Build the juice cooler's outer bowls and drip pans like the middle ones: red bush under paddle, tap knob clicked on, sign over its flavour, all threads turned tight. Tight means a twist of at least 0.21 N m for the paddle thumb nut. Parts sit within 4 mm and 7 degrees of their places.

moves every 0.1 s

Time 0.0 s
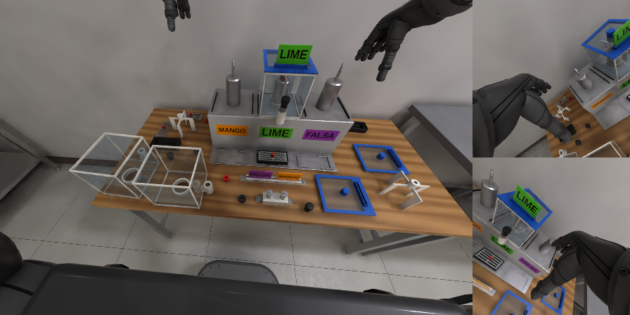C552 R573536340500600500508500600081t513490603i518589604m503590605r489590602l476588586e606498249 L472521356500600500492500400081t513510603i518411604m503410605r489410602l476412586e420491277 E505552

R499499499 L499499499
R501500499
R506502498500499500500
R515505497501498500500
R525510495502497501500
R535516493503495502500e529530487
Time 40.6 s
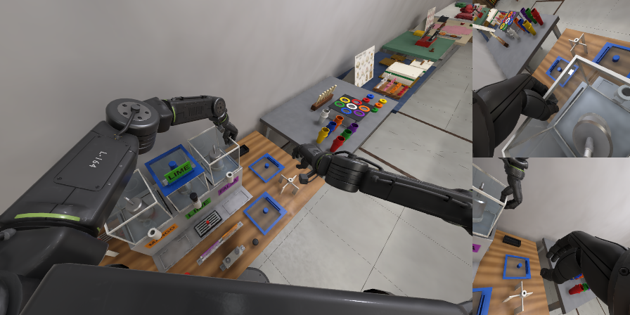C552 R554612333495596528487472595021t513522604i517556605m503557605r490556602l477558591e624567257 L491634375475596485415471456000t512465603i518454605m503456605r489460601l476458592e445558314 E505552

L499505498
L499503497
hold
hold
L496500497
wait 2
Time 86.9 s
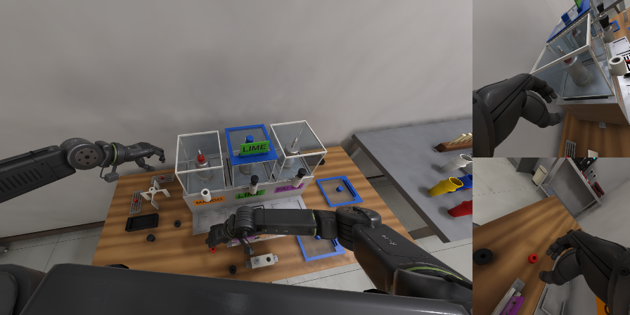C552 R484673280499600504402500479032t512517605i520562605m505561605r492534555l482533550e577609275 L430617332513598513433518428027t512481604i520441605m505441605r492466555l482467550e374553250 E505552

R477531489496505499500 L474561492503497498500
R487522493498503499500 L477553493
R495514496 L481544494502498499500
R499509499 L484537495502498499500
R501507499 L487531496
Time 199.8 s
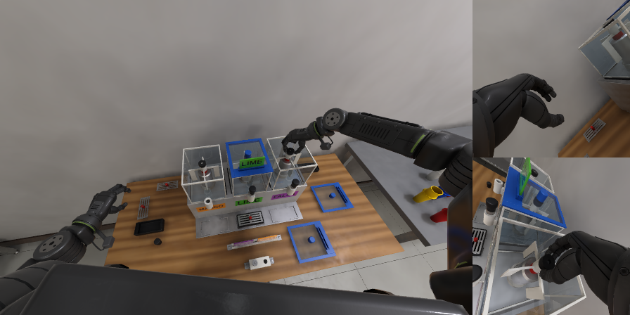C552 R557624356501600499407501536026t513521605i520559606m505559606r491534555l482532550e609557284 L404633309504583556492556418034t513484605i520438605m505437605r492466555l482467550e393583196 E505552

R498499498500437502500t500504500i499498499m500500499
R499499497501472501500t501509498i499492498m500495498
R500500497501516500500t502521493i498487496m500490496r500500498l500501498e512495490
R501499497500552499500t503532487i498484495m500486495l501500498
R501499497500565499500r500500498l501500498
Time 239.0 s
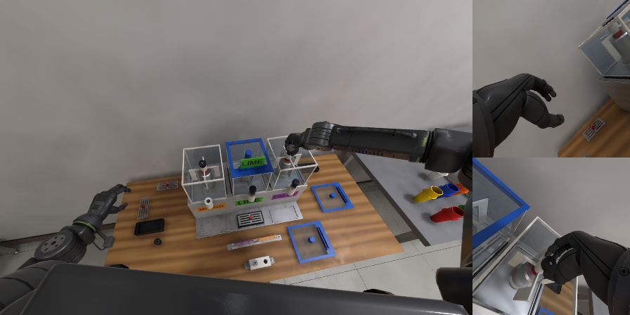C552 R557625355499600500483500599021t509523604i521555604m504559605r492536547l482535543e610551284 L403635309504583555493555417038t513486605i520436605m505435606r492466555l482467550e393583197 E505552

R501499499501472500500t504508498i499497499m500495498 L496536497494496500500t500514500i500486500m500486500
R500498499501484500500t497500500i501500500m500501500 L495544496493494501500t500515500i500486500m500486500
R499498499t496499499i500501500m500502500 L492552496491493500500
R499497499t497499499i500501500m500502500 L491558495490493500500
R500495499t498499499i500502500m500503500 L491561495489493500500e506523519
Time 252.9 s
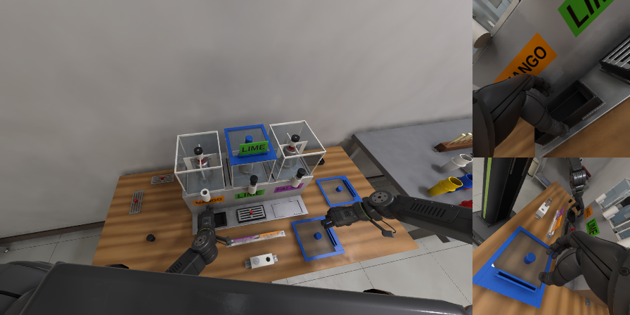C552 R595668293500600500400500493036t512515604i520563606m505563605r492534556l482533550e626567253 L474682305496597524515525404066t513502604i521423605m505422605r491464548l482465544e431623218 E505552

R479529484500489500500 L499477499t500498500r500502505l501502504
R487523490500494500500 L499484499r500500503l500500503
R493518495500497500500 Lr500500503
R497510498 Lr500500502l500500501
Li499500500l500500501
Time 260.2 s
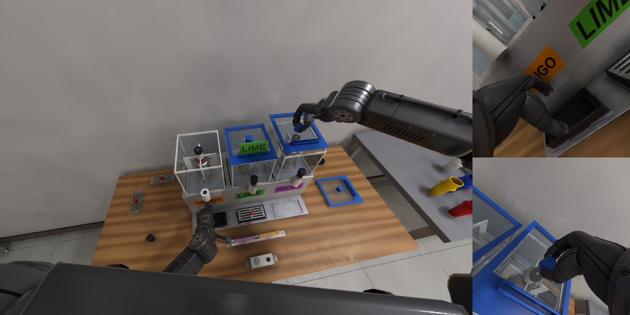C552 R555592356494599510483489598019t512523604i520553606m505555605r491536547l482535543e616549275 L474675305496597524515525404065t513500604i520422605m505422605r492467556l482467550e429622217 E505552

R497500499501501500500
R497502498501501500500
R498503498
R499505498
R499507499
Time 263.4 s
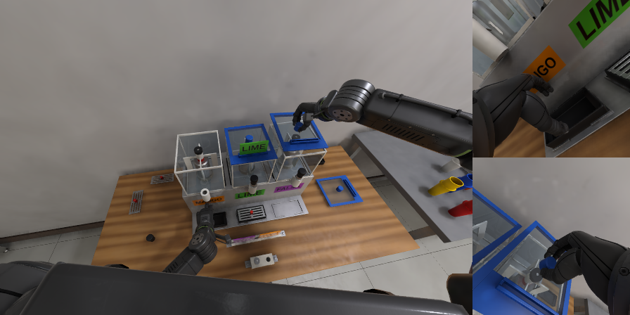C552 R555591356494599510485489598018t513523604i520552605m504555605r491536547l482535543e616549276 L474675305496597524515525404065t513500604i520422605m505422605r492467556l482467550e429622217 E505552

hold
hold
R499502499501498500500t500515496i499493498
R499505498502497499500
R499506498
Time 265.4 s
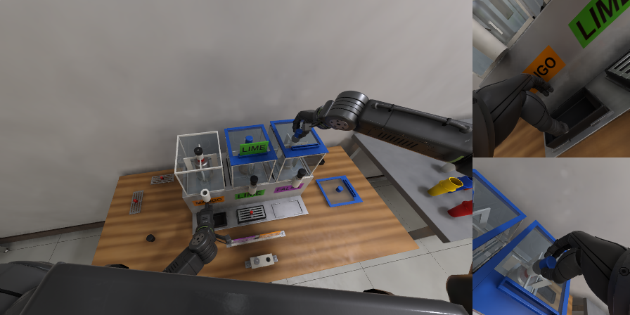C552 R557599354499600508482492598018t513524604i521553605m505556605r491536547l482535543e616551276 L474676305496597524515525404065t513500604i520422605m505422605r492467556l482467550e429622217 E505552

R497504502495500498500
R498502502497500499500
R499500502
R499499501
hold
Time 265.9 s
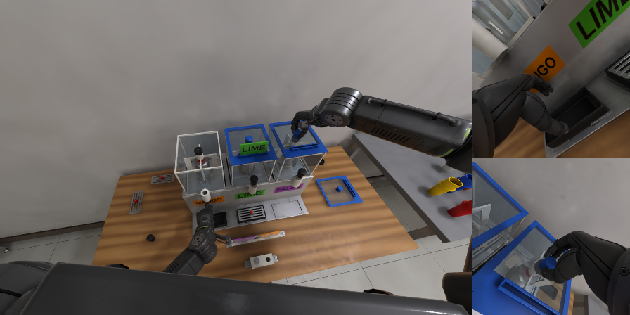C552 R556600356501600503482498598018t512523604i521553605m506555605r491536547l482535543e614551278 L474676305496597524515525404065t513500604i520422605m505422605r492467556l482467550e429622217 E505552

hold
L489499494
L477499488
L462499481
L452499478
L443497477e458471479
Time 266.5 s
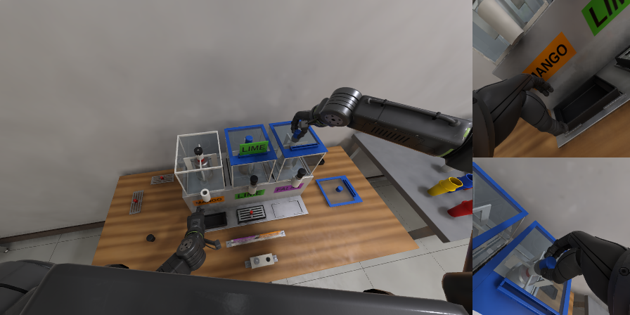C552 R556600356501600503482497598018t512523604i521553605m505555605r491536547l482535543e614551278 L463675300496597524515525404065t513500604i520422605m505422605r492467556l482467550e420617212 E505552

L438496479
L435496484
L434495491
L436495497e461466499
L440494502e467469502
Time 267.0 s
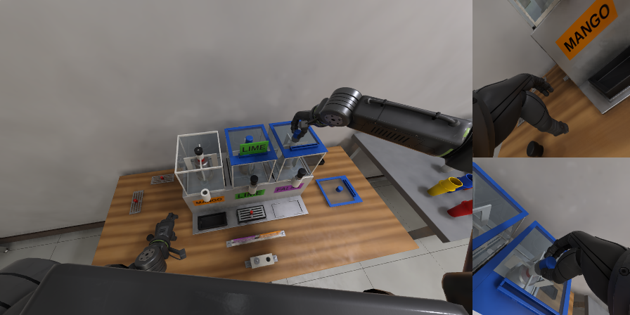C552 R556600356501600503482497598018t512523604i521553605m505555605r491536547l482535543e614551279 L436674294496597524515525404065t513500604i520422605m505422605r492467556l482467550e400602208 E505552

L449495504
L459495505
L475497504
L488498502
hold
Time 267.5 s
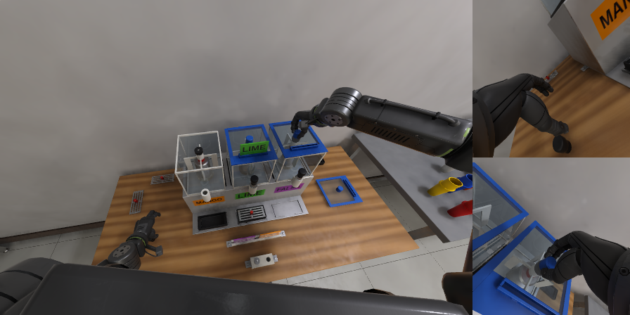C552 R556600356501600503482498598018t512523604i521553605m505555605r491536547l482535543e614551278 L420672296496597524515525404065t513500604i520422605m505422605r492467556l482467550e392593209 E505552

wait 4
L501500498
hold
hold
L501500499
hold
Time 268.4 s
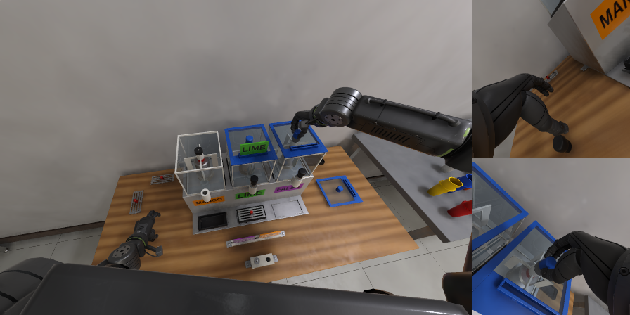C552 R556600356501600503482498598018t512523604i521553605m505555605r491536547l482535543e614551278 L420672296496597524515525404065t513500604i520422605m505422605r492467556l482467550e392594209 E505552

hold
hold
L500498505502501499500
L502494519507503498500
L504488538514508496500e503512513
L508482556520513495500e504518522
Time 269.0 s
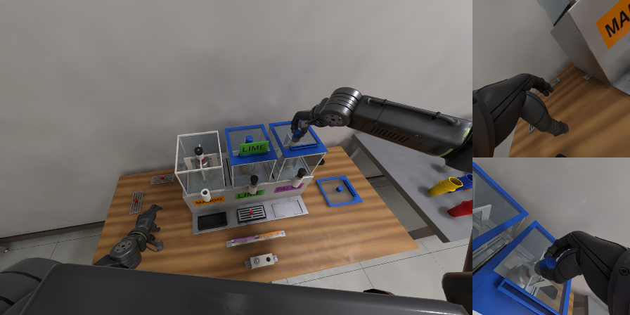C552 R556600356501600503482497598018t512523604i521553605m505555605r491536547l482535543e614551279 L421670305500594534511534407065t513500604i520422605m505422605r492467556l482467550e393596211 E505552

L512478568522519494500e505521531
L515477573519525494500e507524539
L514482572511529496500e508524546
L508491566501528500500e509522552
L495500559490524504500e510518557
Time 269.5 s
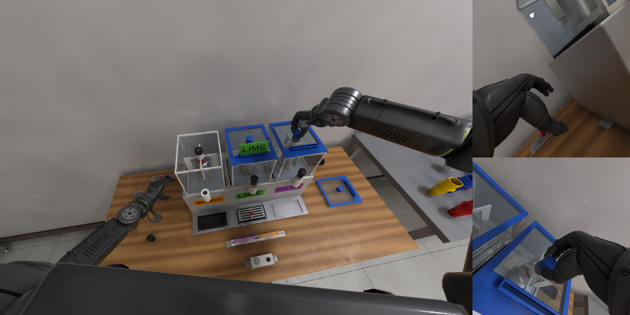C552 R556600356501600503482498598018t512523604i521553605m505555605r491536547l482535543e614551278 L427662335521586547480551416065t513500604i520422605m505422605r492467556l482467550e396605228 E505552

L479508551481515509500e509512558
L464511543474505512500e508507557
L454510535472496514500e507501553
L450505526473490514500e507498546
L455500518478487512500e506496537
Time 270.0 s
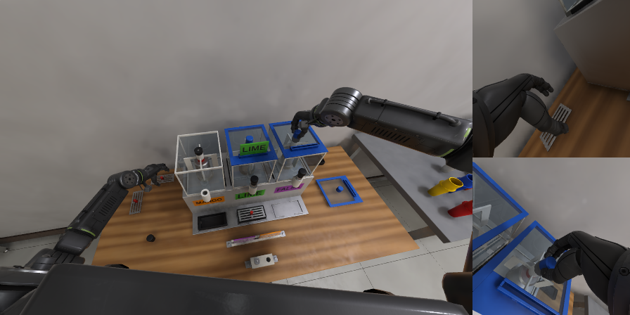C552 R556600355501600503482498598018t512523604i521552605m505555605r491536547l482535543e614551278 L410667351508599511472512405065t513500604i520422605m505422605r492467556l482467550e399608251 E505552

L466497510484488510500e504496526
Rt502515496i498493499 L480497505491492506500e503498515
L491498501
hold
hold
hold
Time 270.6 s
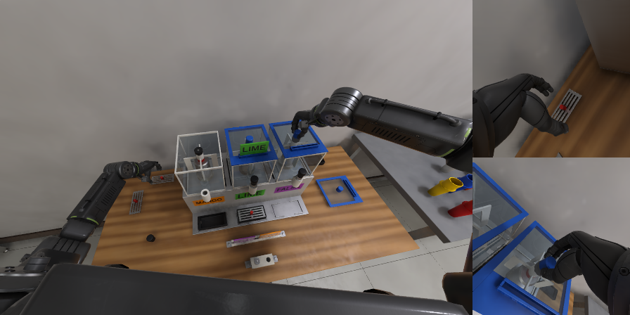C552 R556600355501600503482497598019t513523604i520553606m505555605r491536547l482535543e614551278 L403666353500600500481500402065t513500604i520422605m505422605r492467556l482467550e400607257 E505552

Rt501512497i499494498m500494498 L500502502500497500500t500496500i500503500m500502500
Rt500505499i500498499m500498499 L499505506500493500500t500491500i500509500m500508500
R501498499t500499500i500501500m500501500 L498509510500489500500t500487500i500513500m500512500
R501497499t500499500i500501500m500501500 L497511512500487501500t500487500i500513500m500512500
R501495499t500498500i499502500m500502500 L496513514500485501500t500488500i500512500m500512500
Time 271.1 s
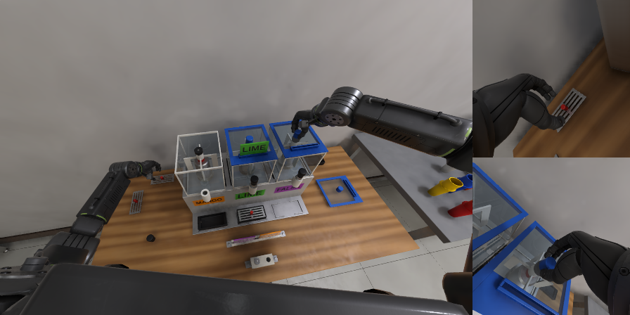C552 R556599355501600503482497598022t513521605i520554606m506557605r491536547l482535543e615550278 L402670356500600499494499400037t513486604i520437605m505435606r492467556l482467550e404609260 E505552

R500492499t500498500i499502500m500502500 L496514515501483501500t500490500i500505500m500511500
R500488498t500495500i500506500m500505500r500500501l500500501 L497516514501484500500t500498500i500504500m500506500
R500485498t500496500i500507500m500503500r500500503 L497518511500486501500t500498500i500503500m500503499
R500484498t500499500i500505499r500499503l500498504 L497517509500490501500i500501500m500502499
R500486499r500498505l500499503 L498516506500493501500t500494499i500502500m500504499r500500498l500500499
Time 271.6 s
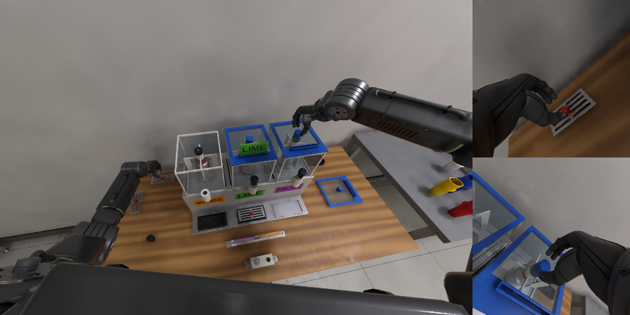C552 R556594355501600503482497598031t512517605i520561605m506561605r491535550l481534546e615549277 L400677362500600500514500401023t513479604i520442605m505444605r492467556l482467550e412611268 E505552

R500490499r500499504 L500514503t499500500i500499500m500499500r500499500l500500501
Rl501500501 L500512500t500497500i500502500m500501500r500499500l501500500
Ri500499500r500500502l501500501 L500507499500499500500t500501500i500501500m500499500r500500501
Rl500500501 Lt500497500i500502500m500502500r500500499
Rr500500502l500500501 L500500499t500501500i501500500m500499500r500501500
Rl500500501
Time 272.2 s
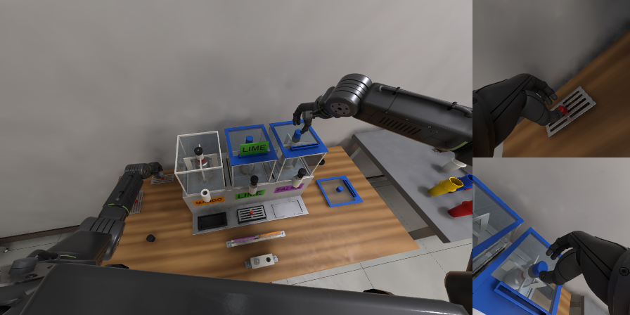C552 R556592355501600503482497598031t513518605i520561605m506561605r491534555l482534548e615548277 L400682363500600499517499401020t513477604i520444605m505445605r492467555l483467550e414611271 E505552

Ll500500501
Rl500500501
Li499500500r500499500
L500498499
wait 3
L500502499501500500500
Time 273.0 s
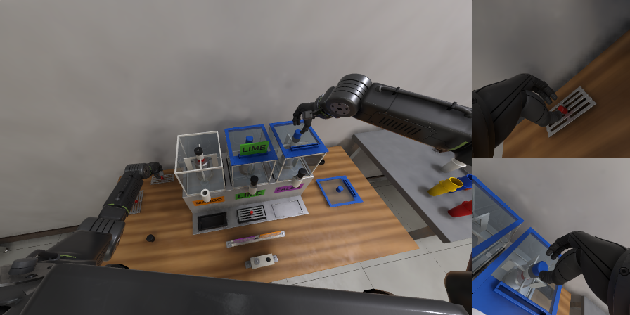C552 R556592355501600503482497598031t513518605i520561605m506561605r491534555l481534549e615548278 L400681363500600499517499401021t513478604i519444605m505444605r492466556l482467550e414611271 E505552

L500507499
L500513499
L500517499t500498500i500502500m500502500
L500515499t500496500i500504500m500504500
L500510499i500504500
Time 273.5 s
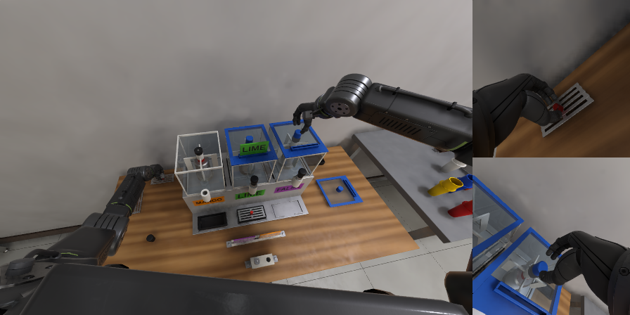C552 R556592355501600503482497598031t513518605i520561605m506561605r491534555l481534549e615548277 L400687363500600500517500401018t513476604i519446605m505446605r492466556l482467550e417611274 E505552

L500505499t500496500i500505500m500504500
Lt500497500i500505500m500504500
Lt500497500i500505500m500504500
Lt500502500i500505500m500504500
Li500500499m500504500
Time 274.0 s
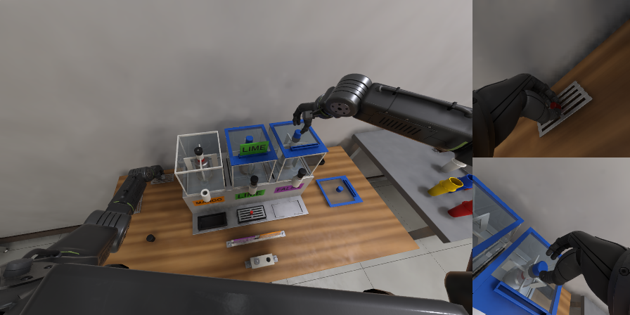C552 R556592355501600503482497598031t513518605i520561605m506561605r491534555l481534549e615548278 L400688363500600500517500401009t513473604i520452606m505451605r492466556l482467550e417611275 E505552

Lt500496499i500502499m501500500
Lt501488497i499503499m500501499r500500498l500500498
Lt501488497i499505499m500503498
Li499506498m500505497r500500497l501500498
Ll501500498
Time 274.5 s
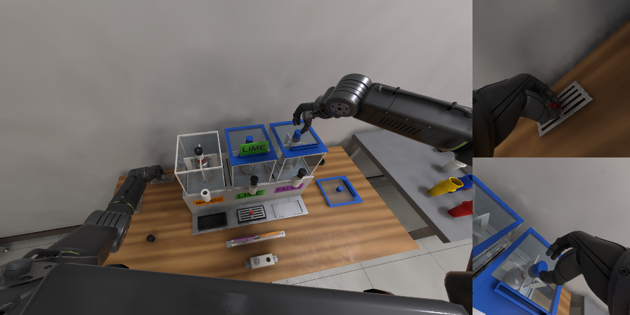C552 R556592355501600503482497598031t513518605i520561605m506561605r491534555l481534549e615548278 L400688363500600500517500401007t513472604i520452605m505452605r492466553l482467549e417611275 E505552

Li499506498r500500498
L500498499t501490497r500500498l500500498
L501494499m499505498r500500498l500500498
L501490497t501489497i499506498r500500498
L503485492r500500498l500500498
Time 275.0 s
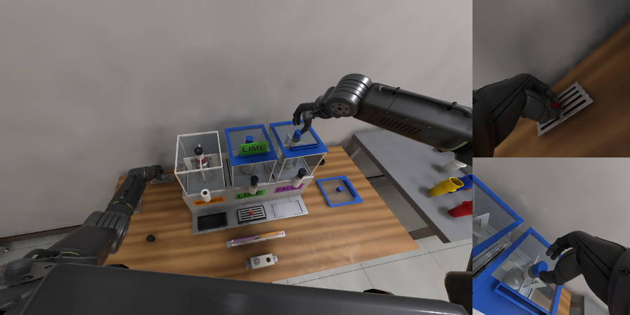C552 R556592355501600503482498598031t513518605i520561605m506561605r491534555l481534549e615548277 L400687362500600500517500401007t513472604i520453605m505452605r492466550l482467546e417611273 E505552

L505483484501500500500t501489497i498507498m500506498r500500498
L510483473t501488496i498507497m500506497l500499499
L515485461502500501500t501486496i498508497m500507497r500499499l500499499
L519486450503500501500
L523489441503500501500t502486495r499499499l500499499
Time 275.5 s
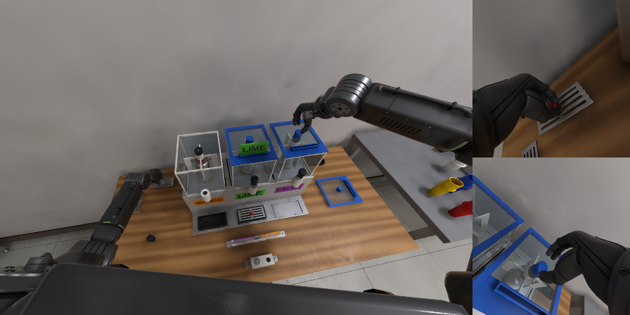C552 R556592355501600503482498598031t513518605i520561605m506561605r491534555l481534549e615548277 L404681351499600502517503402006t513471605i520453605m505452605r492466548l482466544e412616255 E505552

L525490436503500501500
L526492435503500501500
L526492435503500501500
L527492435503500501500r500499499l500499500
L527492435503500501500
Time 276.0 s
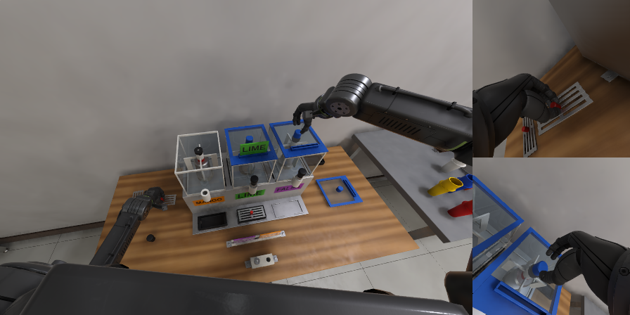C552 R556592355501600503482498598031t513518605i520561605m506561605r491534555l481534549e615548278 L415677324497600507517508402006t513471604i520453605m505452605r491465547l482465543e414618224 E505552

L529491437503500502500
L533492442503500502500
L538492448503500502500
L546493459503500501500e533490460
L553493471503500501500e526492473
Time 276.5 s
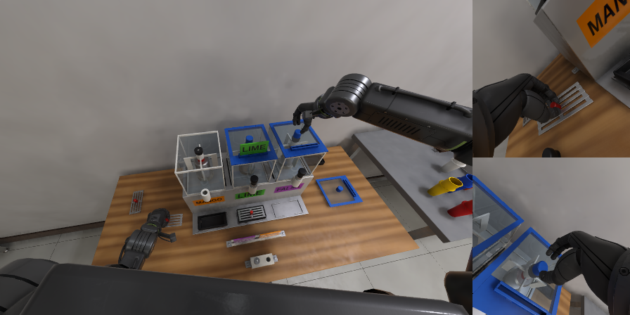C552 R556592356501600503482497598031t513518605i520561605m506561605r491534555l481534549e614548278 L430673300494599512517513402006t513471604i520453605m505452605r491464547l481465543e428614200 E505552

L560493485e520498488
L564494495502501501500e518505501
L566494505502501501500e515512513
L564495512503500501500e512517523
L558497517e508519531
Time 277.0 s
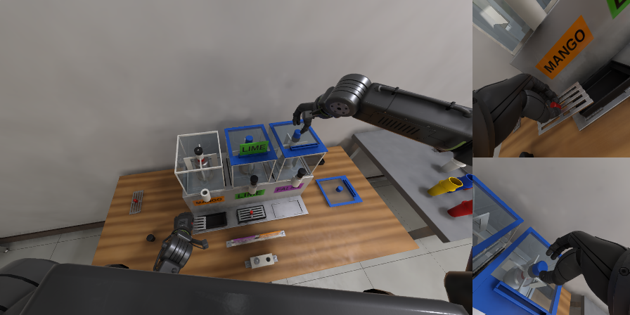C552 R556593356501600503482498598031t513518605i520561605m506561605r491534555l481534549e614548278 L457671298492598516516517403006t513471604i520453605m505452605r491464547l482465543e436616200 E505552

L549501518502500500500e506519535
L537506516e502516533
L525511512e498512529
L514513507e495507522
L506513503e493504515
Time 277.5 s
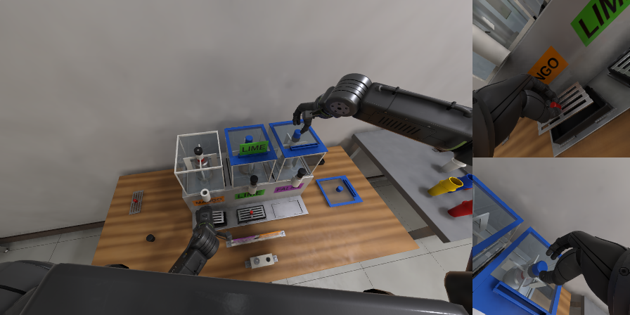C552 R556592356501600503482497598031t513518605i520561605m506561605r491534555l481534549e614548278 L473674305491598517517519403006t513471604i520453605m505452605r491464547l482465543e437623213 E505552

hold
hold
L499500499
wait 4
L499500500
Li498509496
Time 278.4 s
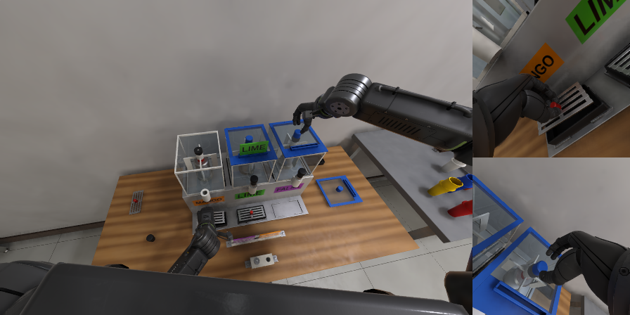C552 R556592356501600503482497598031t513518605i520561605m506561605r491534555l481534549e614548278 L473676305491598517516519403006t513471604i520453605m505452605r491464547l482465543e436623215 E505552

hold
hold
L500500499503496500500e500500502
L499501499505493500500e499501503
L499502499505494500500e497501505
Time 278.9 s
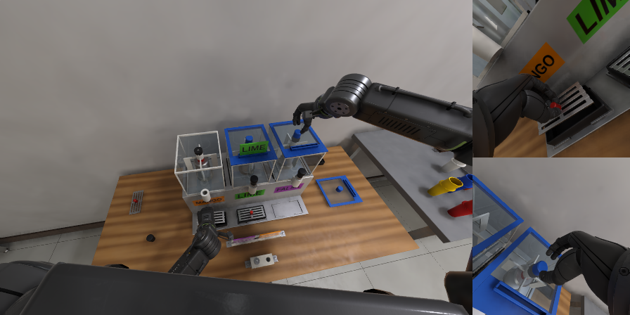C552 R556592356501600503482497598031t513518605i520561605m506561605r491534555l481534549e614548278 L473676305491598520520521404006t513471604i520454605m505452605r491464547l482465543e436623215 E505552

L499504499e494501507
L500505499501499500500e493501508
L499507498e493501509
L500505497
L500502495
